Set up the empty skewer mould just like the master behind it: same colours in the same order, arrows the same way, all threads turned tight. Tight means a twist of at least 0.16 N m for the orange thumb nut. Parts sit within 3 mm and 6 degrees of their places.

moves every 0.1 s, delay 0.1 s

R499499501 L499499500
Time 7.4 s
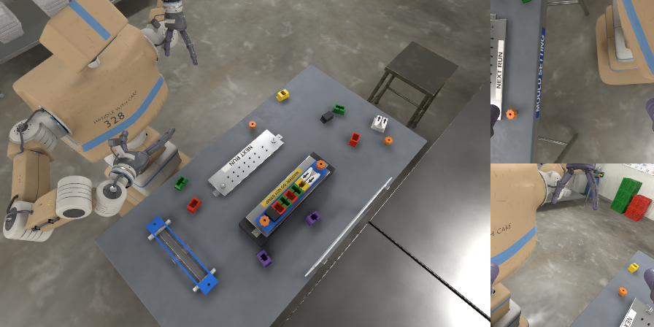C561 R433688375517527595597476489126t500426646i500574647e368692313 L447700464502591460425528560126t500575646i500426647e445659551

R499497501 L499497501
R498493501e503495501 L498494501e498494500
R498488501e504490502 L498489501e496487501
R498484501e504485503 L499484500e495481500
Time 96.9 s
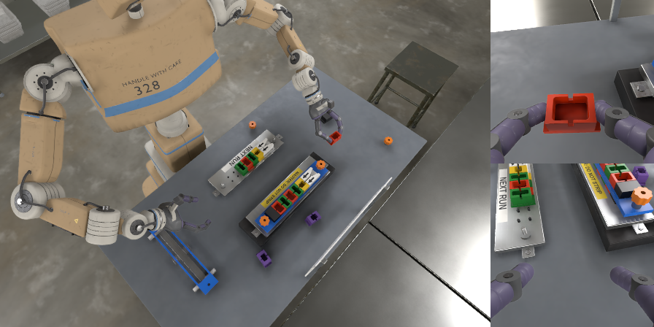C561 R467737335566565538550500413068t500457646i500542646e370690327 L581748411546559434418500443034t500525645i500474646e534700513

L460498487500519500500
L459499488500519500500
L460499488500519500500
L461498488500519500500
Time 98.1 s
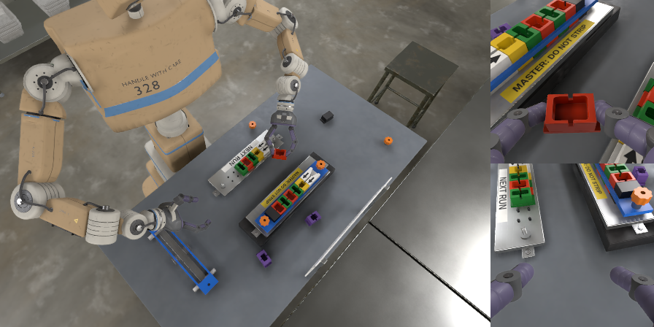C561 R467737335566565538550500413068t500457646i500542646e370690327 L530748394484559421402500520034t500525645i500474646e538701505

L460498487500519500500
L461499487500519501500
L460499486500519501500
L460499486500519500500
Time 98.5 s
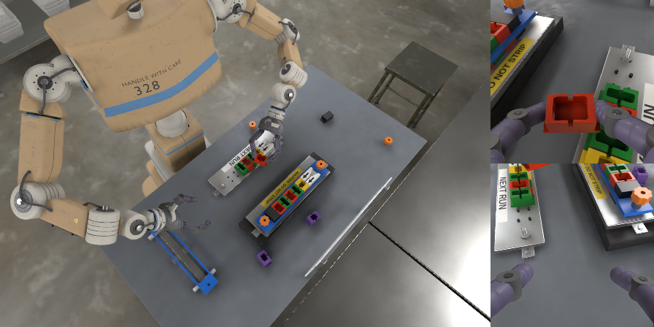C561 R467737335566565538550500413068t500457646i500542646e370690327 L510748387460559429413500549034t500525645i500474646e539706493

L461501486500519500500
L463503487500518500500
L469506490500515500500
L477508493500512500500
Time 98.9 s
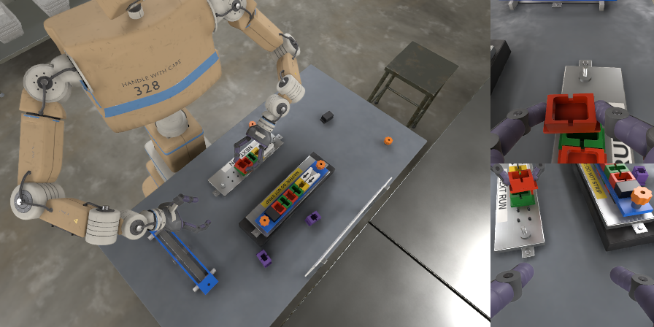C561 R467737335566565538550500413068t500457646i500542646e370690327 L497750383446559440426500567034t500525645i500474646e539709479

L488505497500507500500
L496501500
hold
hold
hold
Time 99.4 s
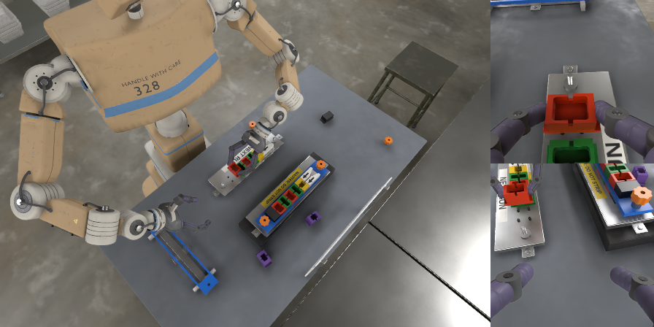C561 R467737335566564538550500413068t500457646i500542646e370690327 L494751382442559443430500571034t500525645i500474646e538710476

hold
hold
L500499501
hold
L500499501
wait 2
L499504500
L499510500501499499500
L500511501
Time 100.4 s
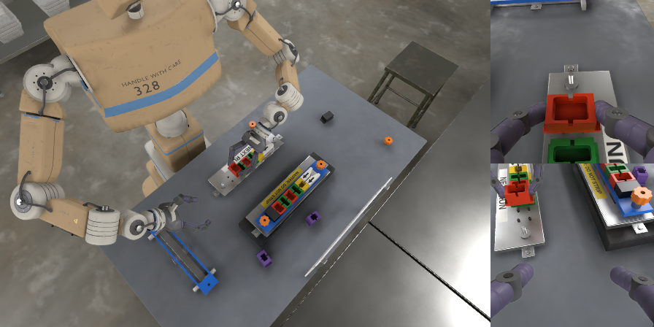C561 R467737335566564538550500413068t500457646i500542646e370690327 L494753381442559443430500571034t500525645i500474646e537711475

L501510502
L501508502
L500507502
L500506502
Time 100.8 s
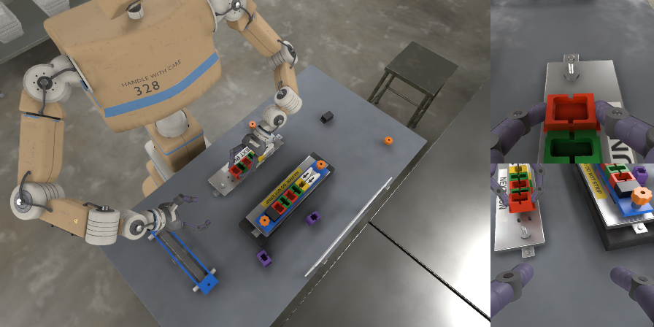C561 R467737335566564538550500413068t500457646i500542646e370690327 L494758382443560443429500571034t500525645i500474646e536712476

L500505502
L500502501
hold
hold
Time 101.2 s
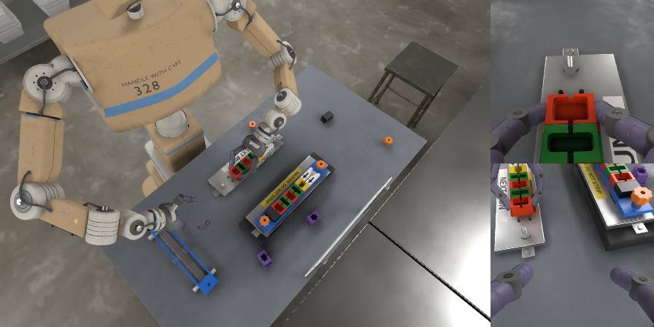C561 R467737335566564538550500413068t500457646i500542646e370690327 L494760382443560443429500571036t500526645i500473646e536712476

Lt500484495i500526491
Lt500499500i500501500
Lt500502500i500498500
Lt500504500i500496500
Lt500508500i500493500
L500497502t500503500i500498500
L506487507500497500500t500506500i500495500
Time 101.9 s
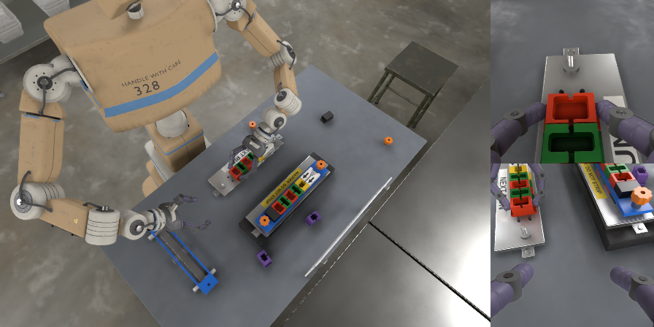C561 R467737335566564538550500413068t500457646i500542646e370690327 L494760382443560443429500571047t500531645i500468646e536712476

L514477513500493500500
L523476522500488500500
L531482528500485500500t500502501
L536490532500483500500
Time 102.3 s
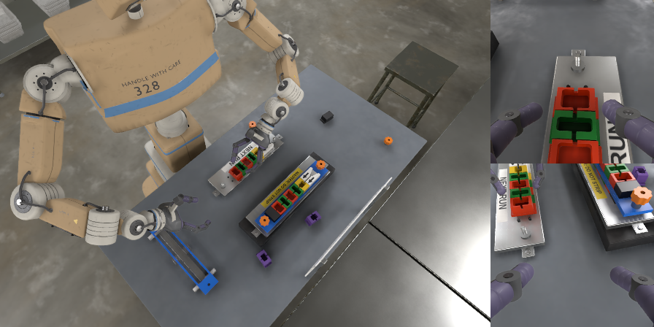C561 R467737335566564538550500413068t500457646i500542646e370690327 L502752388451560437421500561054t500535645i500465646e539707490

L537495532500482500500e503476548
L537497532500482500500
L538498533500482500500
L537499533500482500500
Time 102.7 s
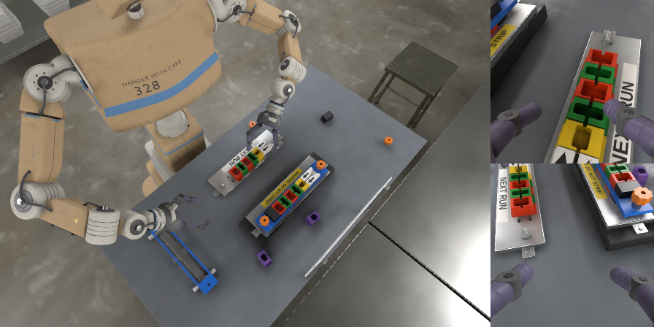C561 R467737335566564538550500413068t500457646i500542646e370690327 L519750401469561427408500539055t500536646i500465646e540695510

L536499531500482500500
L537499531500482499500
L537500532500482499500
L536500532500482499500
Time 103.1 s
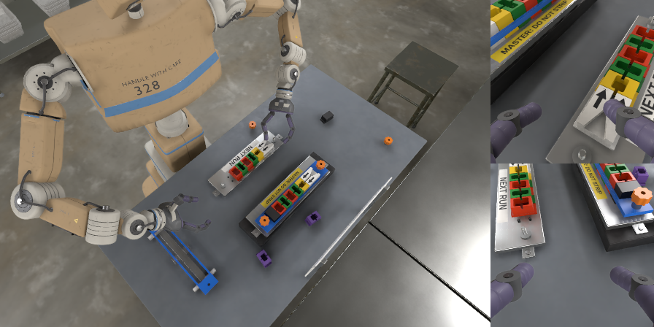C561 R467737335566564538550500413068t500457646i500542646e370690327 L536750414489561422401500514055t500536646i500465646e539682521

L537499532500481500500
L537499532501481500500e488486517
L538499532501481499500e475502521
L538499532501481499500e465516522
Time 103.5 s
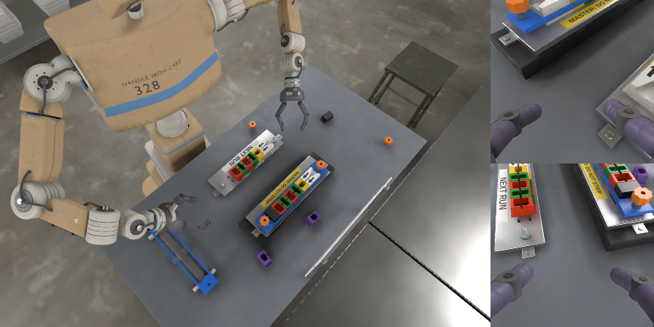C561 R467737335566564538550500413068t500457646i500542646e370690327 L552750427509561422401500488055t500536646i500465646e534676529

L537499532501481500500e462523518
L536500532501482500500e464526511
L536500530500482500500e469526505
L535502529500483500500e474526500
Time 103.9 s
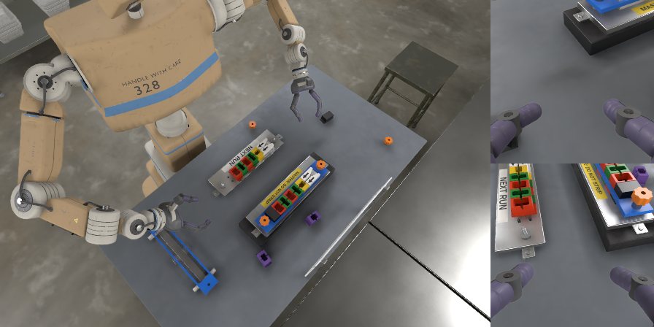C561 R467737335566565538550500413068t500457646i500542646e370690327 L569750440529562427407500463055t500536646i500465646e519686535

L531504526501484500500e483520497
L524506520501487500500
L518508515501490500500
L508505508
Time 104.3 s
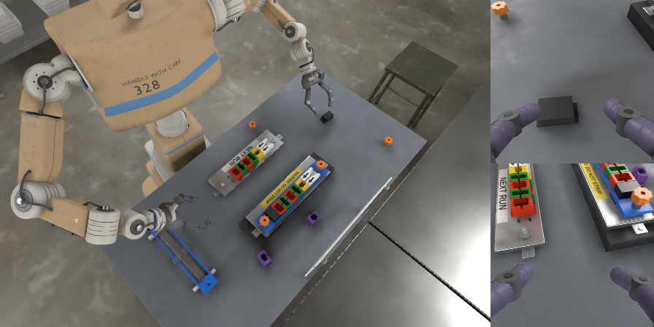C561 R467737335566565538550500413068t500457646i500542646e370690327 L582753450543563435417499444055t500536646i500465646e514692534

L502500503500498499500
hold
L498498500
hold
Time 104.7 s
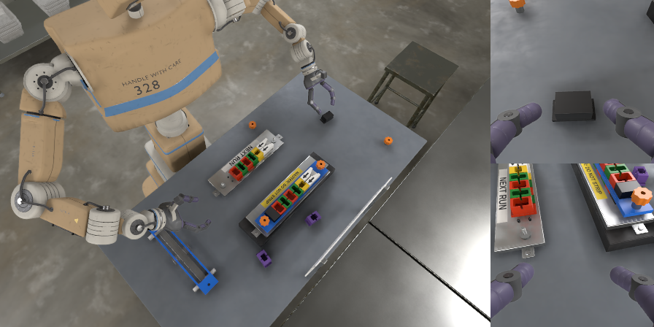C561 R467737335566565538550500413068t500457646i500542646e370690327 L584754452546562437419500441055t500536646i500465646e514692534

hold
hold
L498498500
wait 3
L502508496
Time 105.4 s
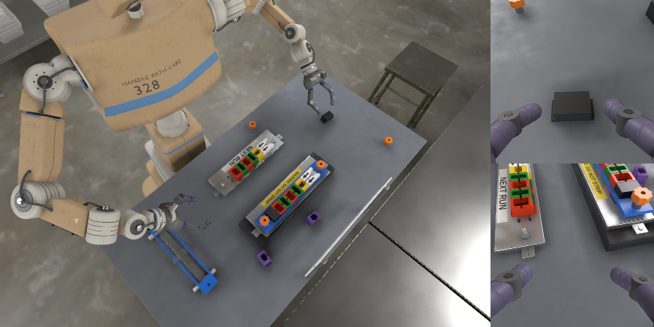C561 R467737335566565538550500413068t500457646i500542646e370690327 L584754452546562437419500441055t500536646i500465646e514692534

L505517491t500499500
L506517490t500493499i500509499
L505514493t500495500i500504501
L502508496t500495500i500504501
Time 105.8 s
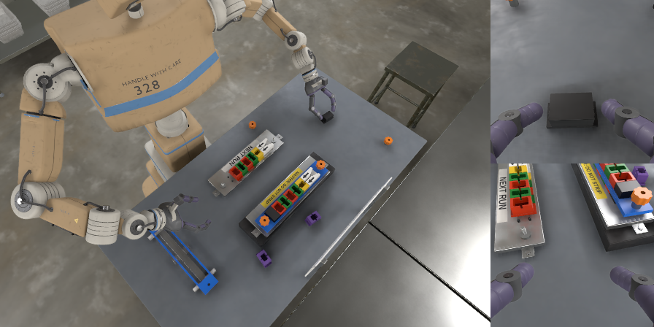C561 R467737335566565538550500413068t500457646i500542646e370690327 L586762448546562437419500441045t500531646i500469646e516697529

L500504498t500495500i500504501
Lt500495500i500505500
Lt500495500i500506500
Lt500498499i500503499
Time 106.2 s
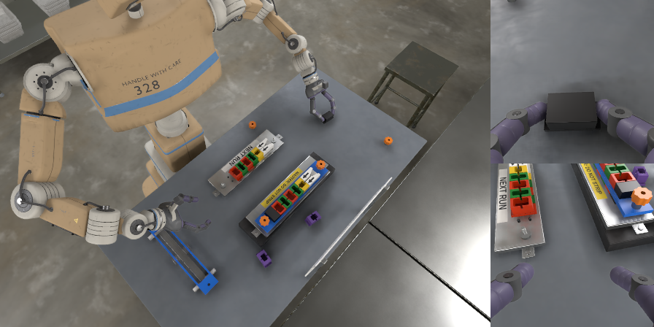C561 R467737335566565538550500413068t500457646i500542646e370690327 L587763447546562437419500441039t500527646i500472647e516698528

Lt500486495i500521493
L498496500t500474490i500537483
L493483496500503500500t500467485i500546475
L487470492500507500500
L478466485500512500500i500546475
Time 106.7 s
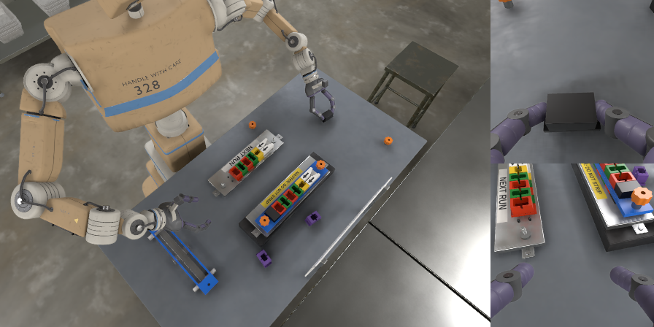C561 R467737335566565538550500413068t500457646i500542646e370690327 L584757446543563435416500445035t500525645i500474646e517695530

L469469477500516500500e512480507
L461479471500518500500e513486502
L458489469500518500500e512494497
L457495469500518500500e513499493
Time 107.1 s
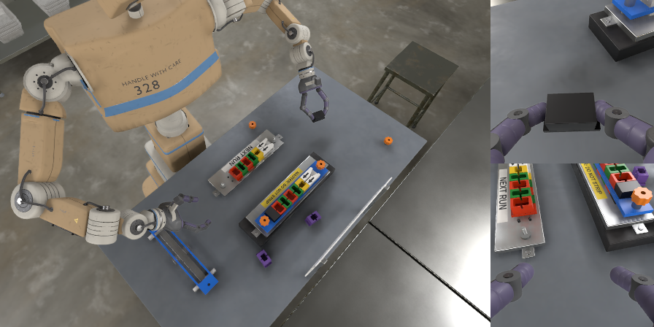C561 R467737335566565538550500413068t500457646i500542646e370690327 L569748434526563427406500467034t500525645i500474646e521689531

L457497469500518500500
L456498468500519500500
L456499468499518500500
L456498468499518500500
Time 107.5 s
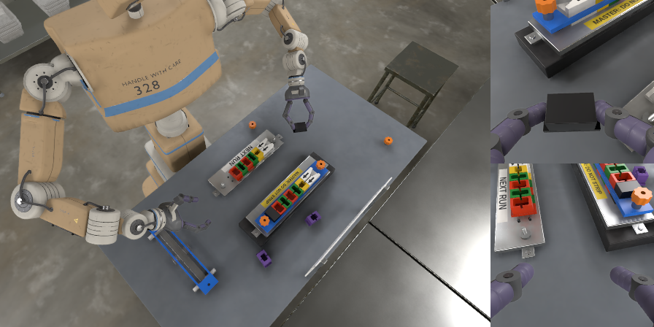C561 R467737335566565538550500413068t500457646i500542646e370690327 L550748421506563423400501492034t500525645i500474646e527691526

L456498468500519501500
L457498468500518501500
L456499467500518500500
L456498467500519500500
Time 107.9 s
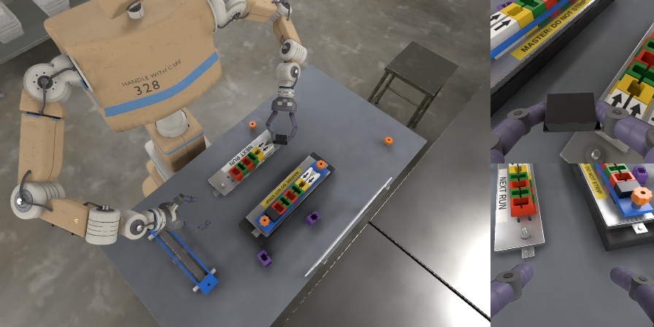C561 R467737335566565538550500413068t500457646i500542646e370690327 L531748407486563424402500518034t500525645i500474646e534698515

L457498468500519500500
L456498467500519501500
L456498466500518501500
L457498467500518500500
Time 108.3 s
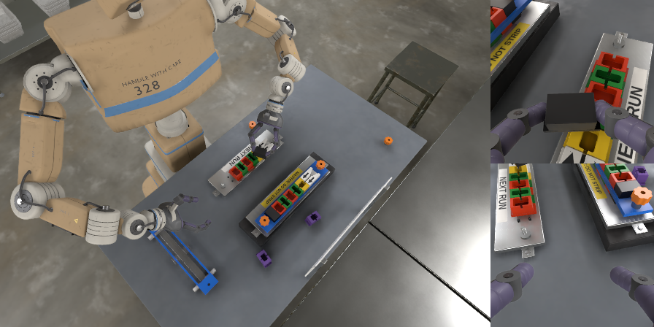C561 R467737335566565538550500413068t500457646i500542646e370690327 L512748393466563430410500544034t500525645i500474646e537707496

L457499467500518500500
L458501469500517500500
L463503473500515500500
L470506478500513500500
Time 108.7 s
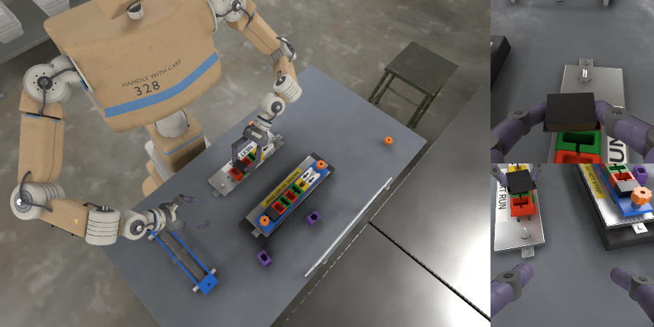C561 R467737335566565538550500413068t500457646i500542646e370690327 L494749380450563441424500564034t500525645i500474646e535713475

L479508485500510500500
L489505493
hold
hold
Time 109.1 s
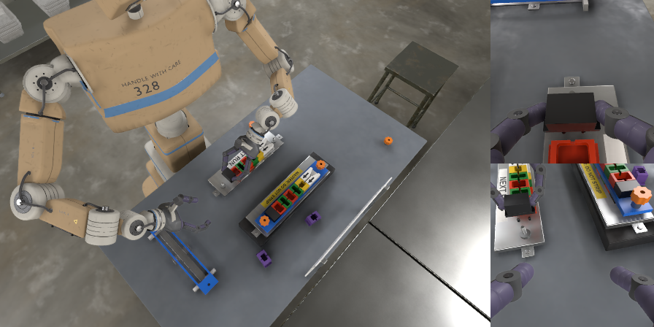C561 R467737335566564538550500413068t500457646i500542646e370690327 L488752376445563445430500571034t500525645i500474646e533714467

hold
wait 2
L501499501
hold
L501498502
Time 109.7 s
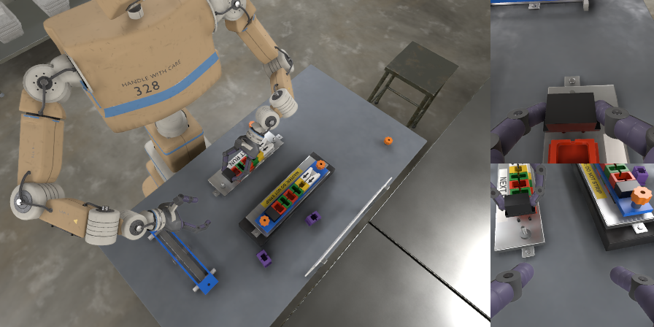C561 R467737335566564538550500413068t500457646i500542646e370690327 L489752376445563445429500571034t500525645i500474646e533714467

hold
hold
hold
L499505501
L498511501500501500500
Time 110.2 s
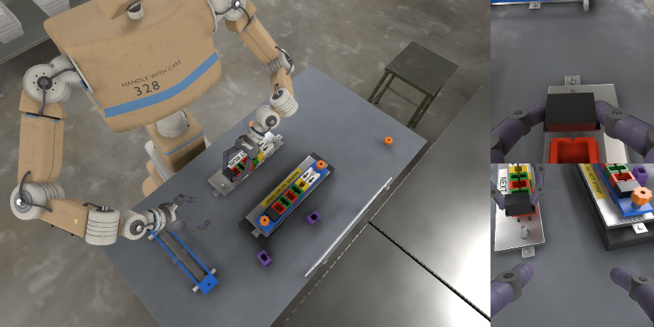C561 R467737335566564538550500413068t500457646i500542646e370690327 L489752376445563445429500571034t500525645i500474646e533714468

L499513502
L501511503
L501508503
L501507502
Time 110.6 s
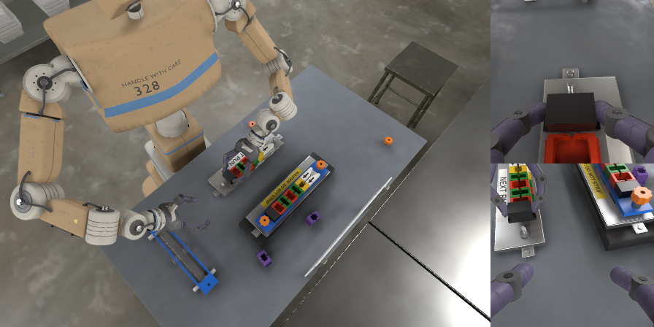C561 R467737335566564538550500413068t500457646i500542646e370690327 L489758377444563446430500572034t500525645i500474646e532715469

L500506501
L500505501
L500502501
hold
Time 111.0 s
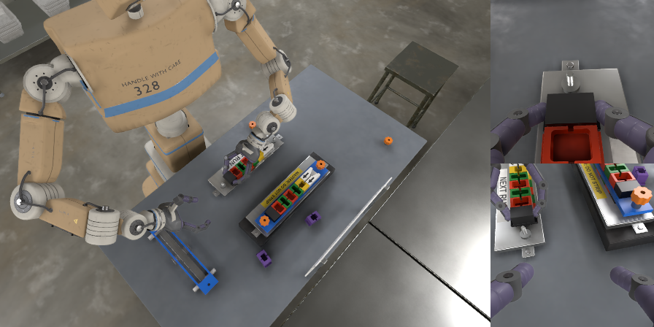C561 R467737335566564538550500413068t500457646i500542646e370690327 L489760377444563446430500572034t500525645i500474646e531715469

hold
Lt500483494i500526491
Lt500500501i500501500
Lt500502500i500498500
L499499501501500500500t500504500i500496500
Lt500507499i500493500
L500497501500499500500t500509500i500493500
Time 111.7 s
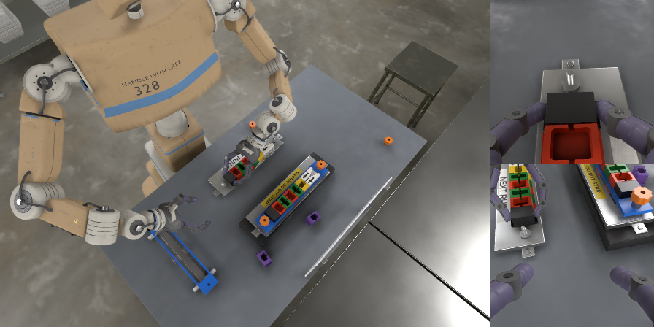C561 R467737335566564538550500413068t500457646i500542646e370690327 L489760377444564446430499571041t500528645i500470646e531715468

L504485502499497500500t500506500i500496500
L510473503499495500500t500502501
L517465505500491500500
L525462505500486500500t500496500i500504500
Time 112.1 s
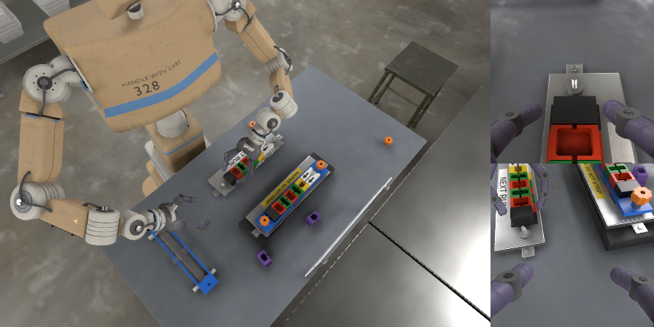C561 R467737335566564538550500413068t500457646i500542646e370690327 L492753377448563443426500567053t500535646i500465646e534713472

L534467507500484500500i500506500
L542475508500484500500t500486497i500521495
L546483509500484500500t500496499i500506499
L546488509500484500500t500487497i500518495
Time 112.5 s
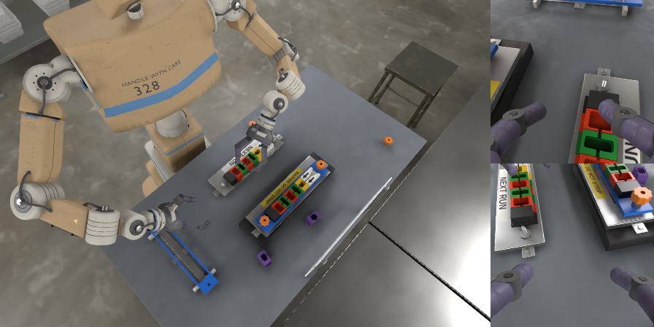C561 R467737335566564538550500413068t500457646i500542646e370690327 L508741380462564433413500549033t500527645i500477645e540708480

L543491508500485499500t500506502i500491503
L539492507500486499500
L532493506500488500500
L523495504500492500500
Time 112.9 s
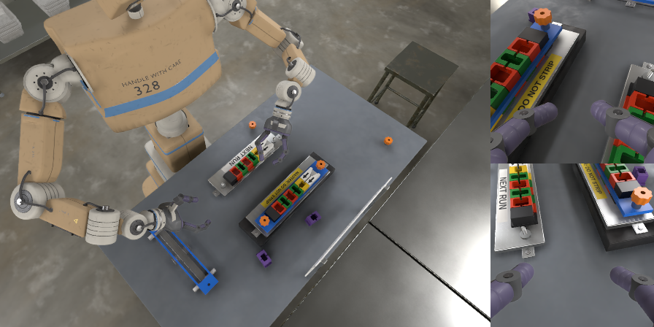C561 R467737335566564538550500413068t500457646i500542646e370690327 L527737382478564426404500529039t500529646i500473646e542704487

L512497502500496500500
hold
hold
hold
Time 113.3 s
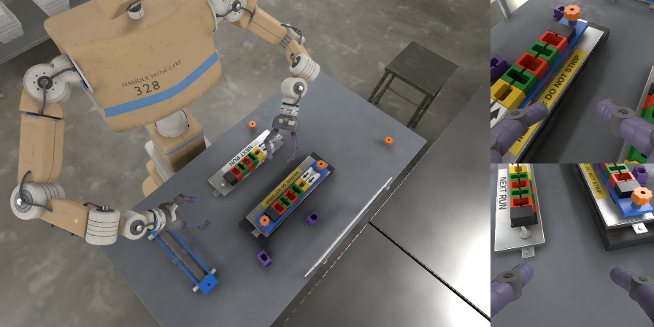C561 R467737335566565538550500413068t500457646i500542646e370690327 L531737383482564425403500524044t500531646i500470647e543704488

hold
hold
L498499501
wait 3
B499503499
B498511496
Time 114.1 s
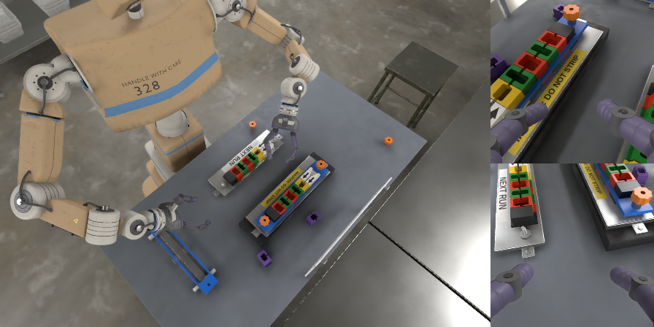C561 R467737335566564538550500413068t500457646i500542646e370690328 L531737383481564425403500524044t500531646i500470647e543704488

B495523492
L501499503500499500500 B493534488
B491544484
L501499503500500500500 B489552482
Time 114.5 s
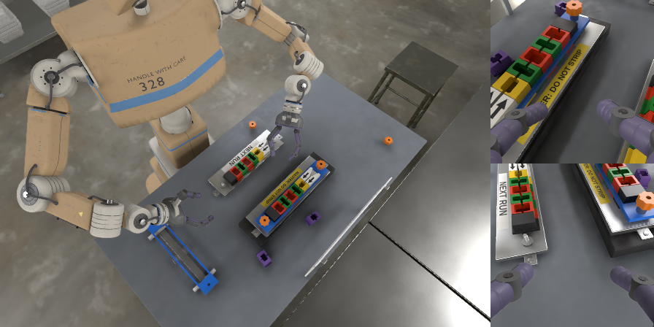C561 R472737342567564536547500412068t500457646i500542646e376690340 L537737388480564426403500526044t500531646i500470647e554704495

B488556481
B488559480
B489557480
B489554481
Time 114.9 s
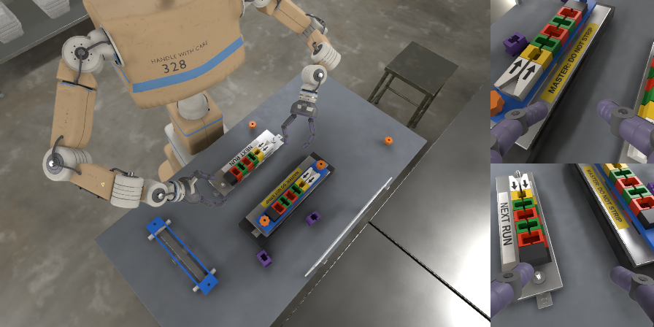C561 R483737358569564532542500409068t500457646i500542646e386690361 L550737400476564427405500531044t500531646i500470647e573704505

B490547483
B492537487
B494526491
B497513496
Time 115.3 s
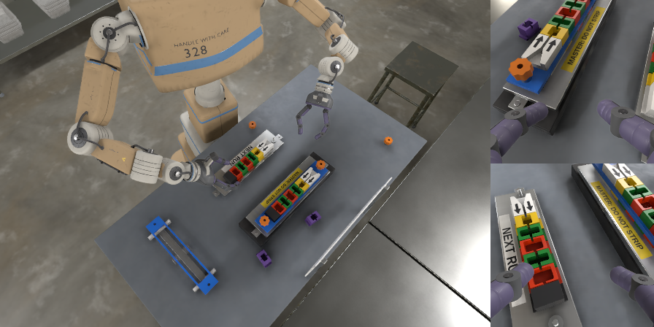C561 R493737371571565529538500408068t500457646i500542646e394690375 L562737410472564428407500536044t500531646i500470647e587704511

hold
hold
hold
hold
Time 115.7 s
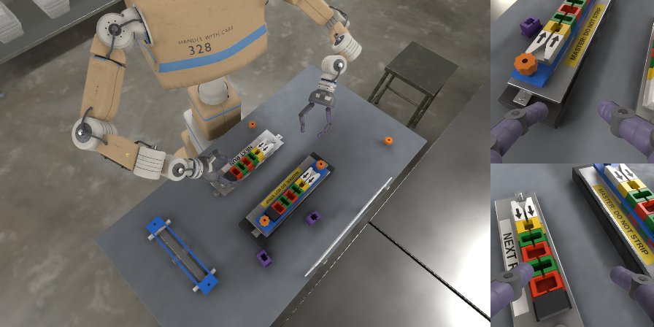C561 R492737371571564529538500407068t500457646i500542646e395690376 L562737409472564429407500536044t500531646i500470647e588704512

hold
hold
hold
R497499499500501500500
